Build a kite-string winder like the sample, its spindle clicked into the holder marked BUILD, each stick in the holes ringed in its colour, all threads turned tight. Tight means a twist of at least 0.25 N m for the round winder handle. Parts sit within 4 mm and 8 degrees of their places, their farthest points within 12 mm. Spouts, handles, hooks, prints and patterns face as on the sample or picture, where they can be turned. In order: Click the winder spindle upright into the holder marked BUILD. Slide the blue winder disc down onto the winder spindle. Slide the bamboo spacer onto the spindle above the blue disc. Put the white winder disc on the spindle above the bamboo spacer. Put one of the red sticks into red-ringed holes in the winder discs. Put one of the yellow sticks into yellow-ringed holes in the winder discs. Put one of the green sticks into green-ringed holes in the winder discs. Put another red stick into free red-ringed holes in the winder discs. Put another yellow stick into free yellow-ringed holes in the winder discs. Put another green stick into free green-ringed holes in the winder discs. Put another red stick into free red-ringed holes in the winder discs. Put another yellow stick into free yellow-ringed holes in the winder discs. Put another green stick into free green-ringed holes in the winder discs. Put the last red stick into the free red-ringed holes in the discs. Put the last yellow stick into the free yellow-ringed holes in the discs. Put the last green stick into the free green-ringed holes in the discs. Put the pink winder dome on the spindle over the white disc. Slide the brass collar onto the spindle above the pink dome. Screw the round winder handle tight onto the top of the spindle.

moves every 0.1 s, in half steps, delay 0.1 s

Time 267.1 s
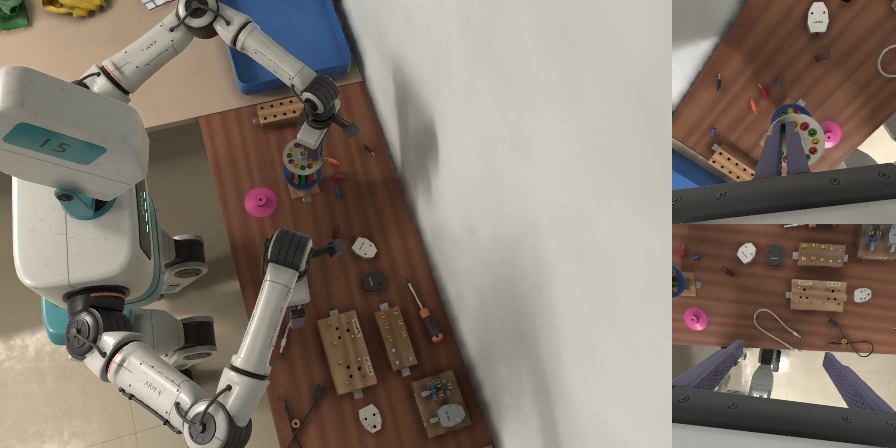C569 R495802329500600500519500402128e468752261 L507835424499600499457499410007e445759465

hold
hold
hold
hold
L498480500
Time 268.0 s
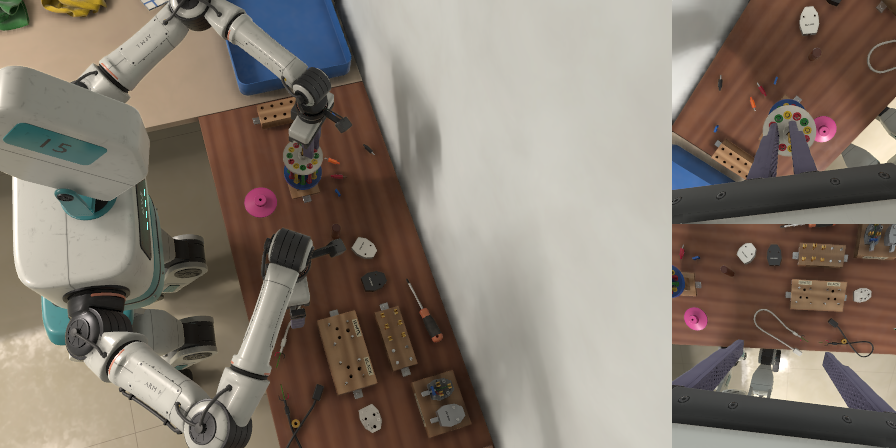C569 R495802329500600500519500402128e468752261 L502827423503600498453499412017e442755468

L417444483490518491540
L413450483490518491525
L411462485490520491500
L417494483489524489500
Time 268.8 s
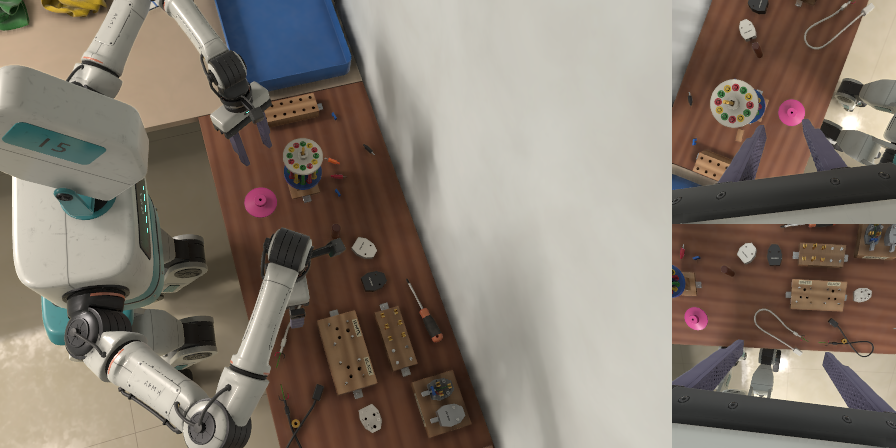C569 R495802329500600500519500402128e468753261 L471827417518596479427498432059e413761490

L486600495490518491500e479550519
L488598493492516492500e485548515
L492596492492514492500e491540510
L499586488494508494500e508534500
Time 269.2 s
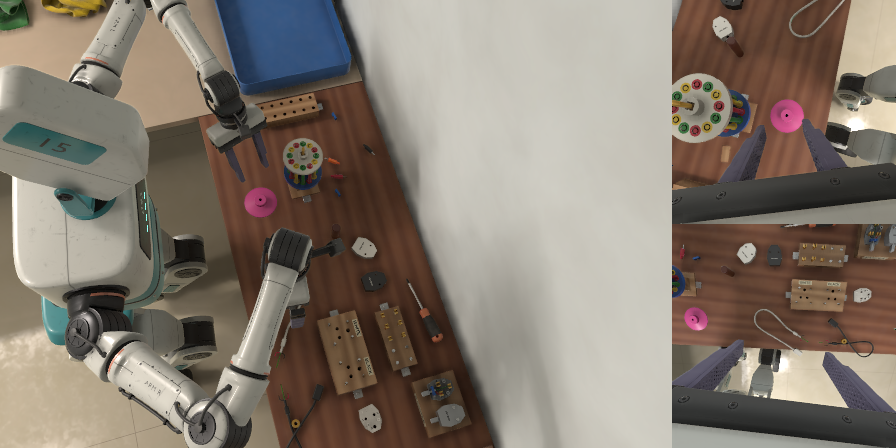C569 R495802329500600500519500402128e468753261 L468849415520593471419499442059e410771493

L505574486498504498500
L507558488
L507542490
L504520494
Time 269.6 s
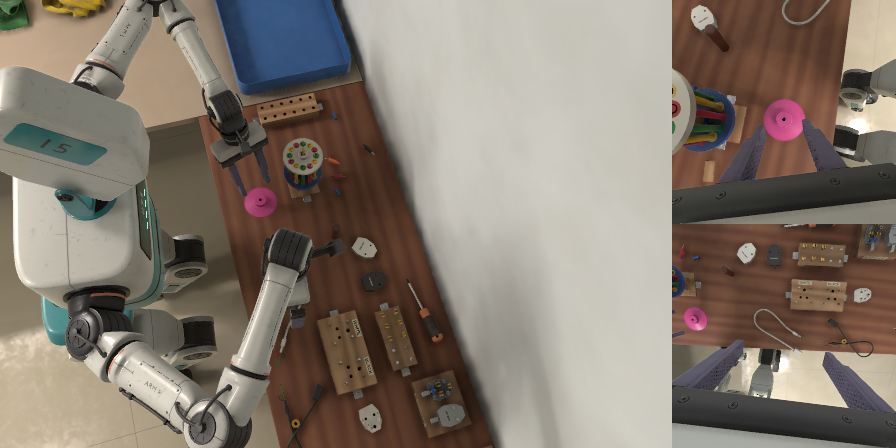C569 R495802329500600500519500402128e468753261 L469861413520593469418500443059e414775492

hold
L500500500
hold
L500502500
L502512496
L507524490
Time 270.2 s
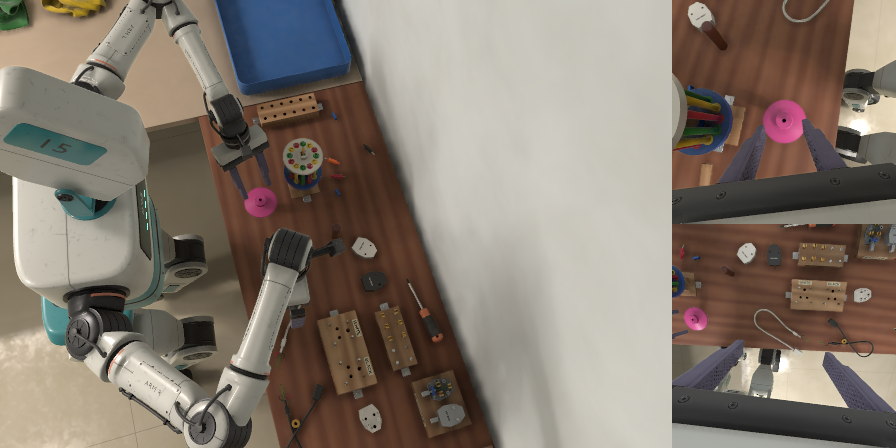C569 R495802329500600500519500402128e468753261 L470863412521593469418500443059e416777491

L509532488
L509532488
L505528490
L504522492
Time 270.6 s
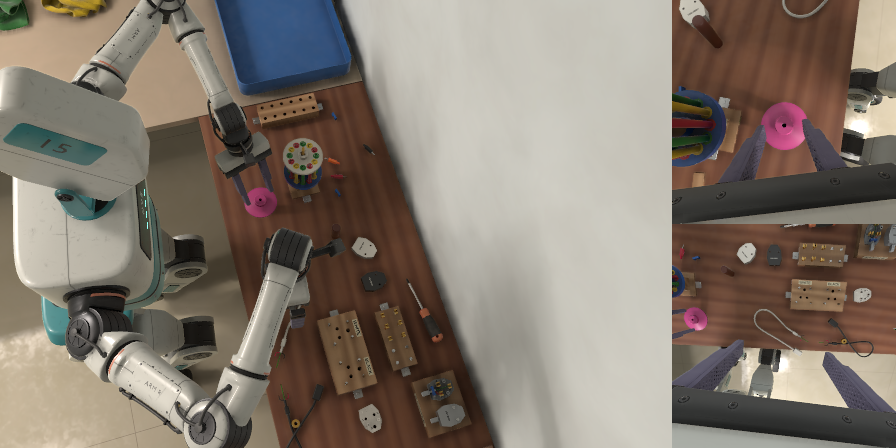C569 R495802329500600500519500402128e468753261 L471870410521593470418500443059e421780489

hold
hold
L500500500
L500500500500500498460
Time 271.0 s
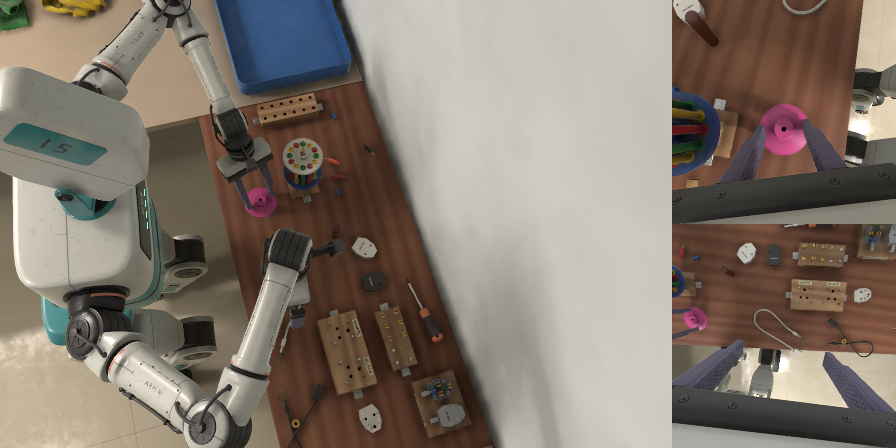C569 R495802329500600500519500402128e468753261 L472872409521593469418500443059e422780489

L500500500500500500460
L500500500500500500460
L500500500500500500460
L500500500498500500490
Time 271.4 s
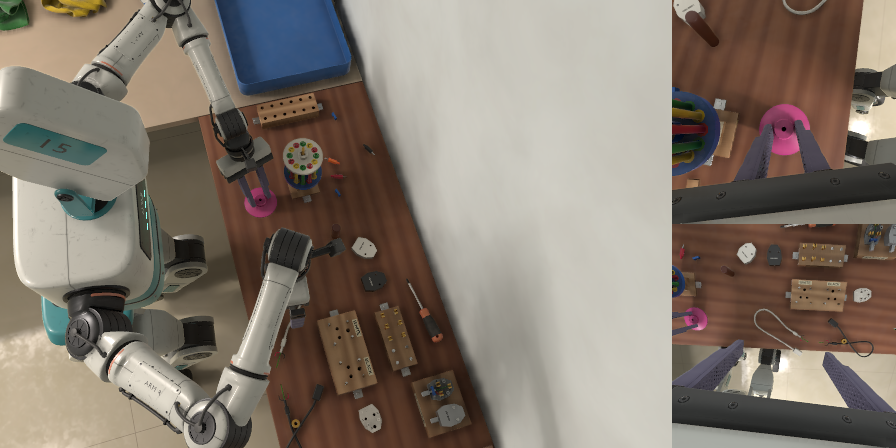C569 R495802329500600500519500402128e468753261 L472872409521593469418500443031e422780489

L500500500500500500490
L500500500500500500490
hold
hold
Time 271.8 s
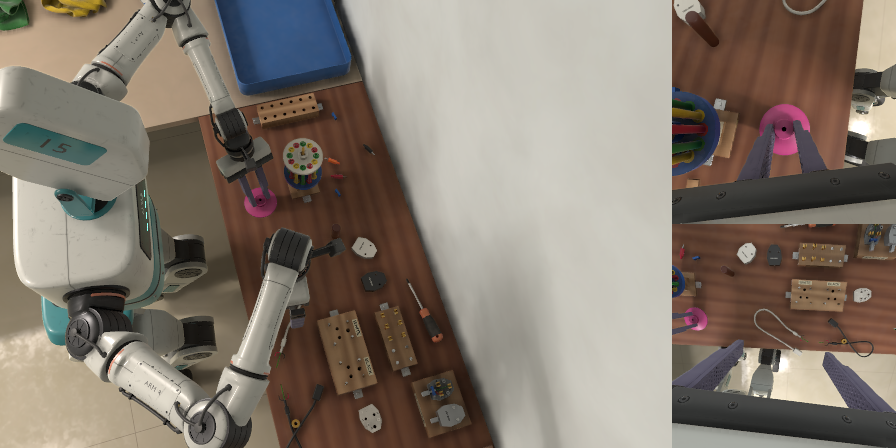C569 R495802329500600500519500402128e468753261 L472872409521593469418500443031e422780489

hold
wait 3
L500480500e498486500
L500456500e492472504
L500434500
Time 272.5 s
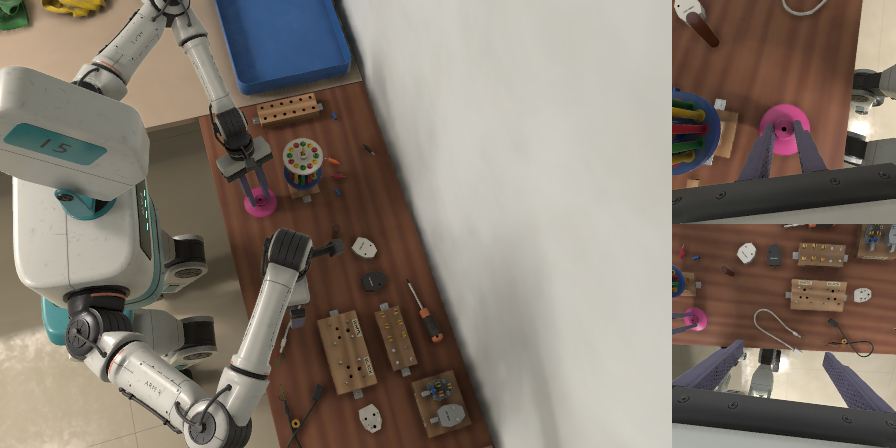C569 R495802329500600500519500402128e468753261 L472870409521593469418500443031e421779489

L502418500500496500500
L502402500500492500500
L502394502500488500500
L502390502500486500500e480452501
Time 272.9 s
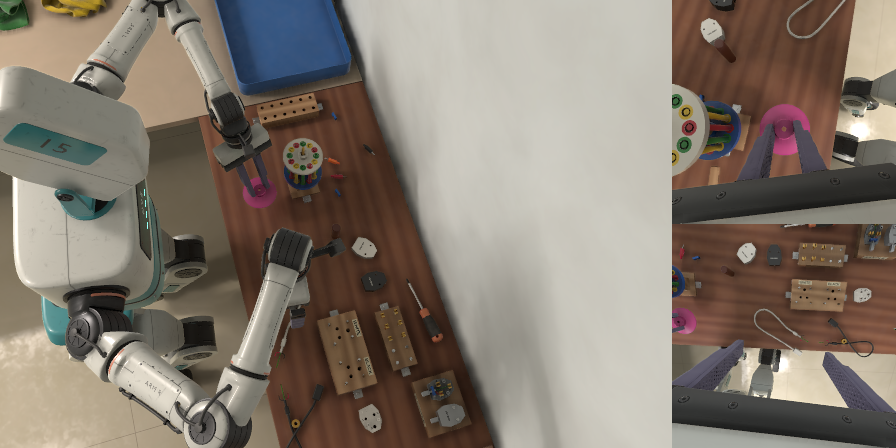C569 R495802329500600500519500402128e468753261 L472850409523593470420500440031e416770491

L502390500500486502500
L502392500500486502500
L504394500500484500500
L504392502500484500500
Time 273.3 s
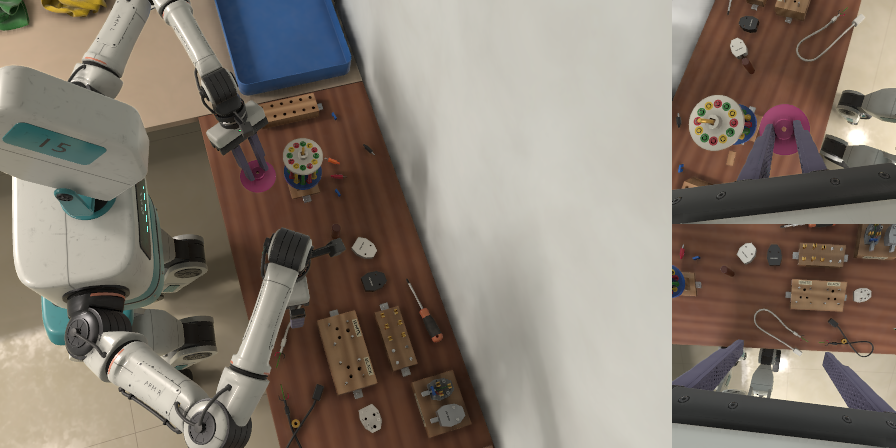C569 R495802329500600500519500402128e468752261 L472829409525593472426500432031e413762490

L506392504500486500500e493452486
L520396509500484500500
L535406518500482500500
L549434527500484500500
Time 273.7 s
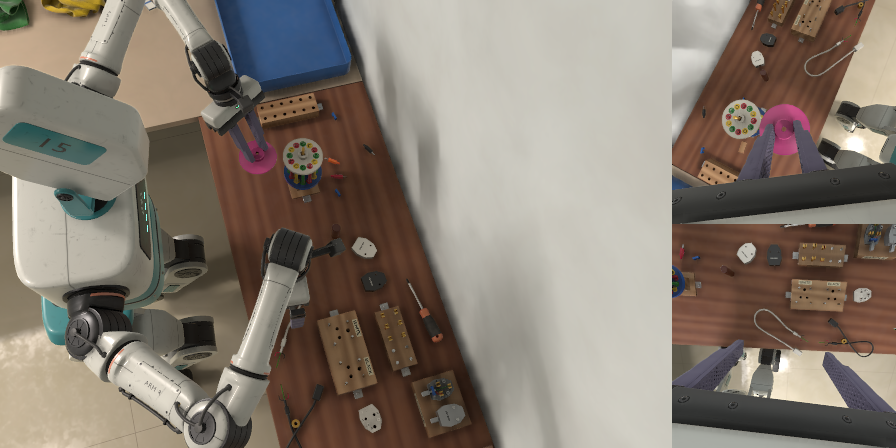C569 R495802329500600500519500402128e468753261 L474805411529593476435500424031e412753488

L556462531500486500500
L547484525500490500500
L533496518500494498500
L533502518502494498500
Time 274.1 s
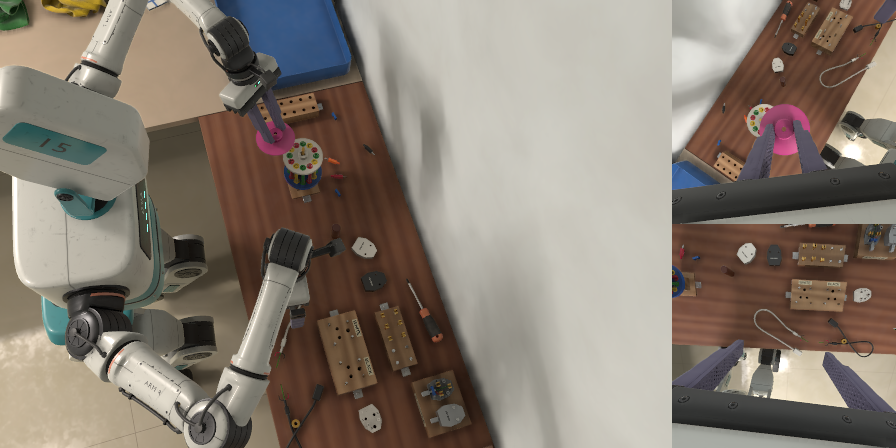C569 R495802329500600500519500402128e468752261 L485795417530593478444499417031e416750485

L543510522500492500500e512498493
L554532529500488500500
L558554531500484498500
L539574522500484498500
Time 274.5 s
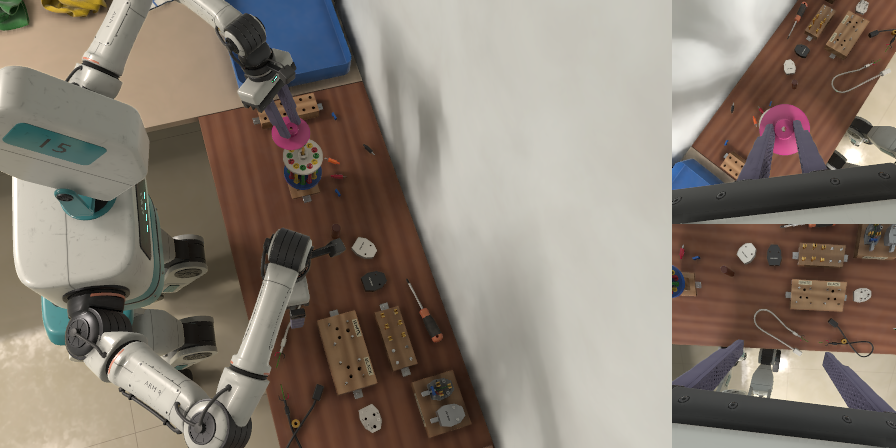C569 R495802329500600500519500402128e468753261 L495800422532593481450499413031e419752484

L516580509500488498500
L502572502
L500558500500498500500
L500548500500498500500e502510502
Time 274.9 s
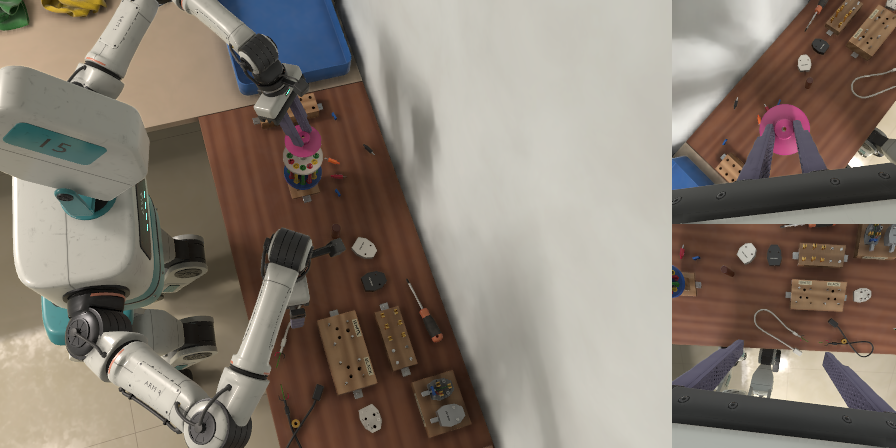C569 R495802329500600500519500402128e468753261 L499816424534593483456500410031e421757485

L500540500
L498522500
hold
hold
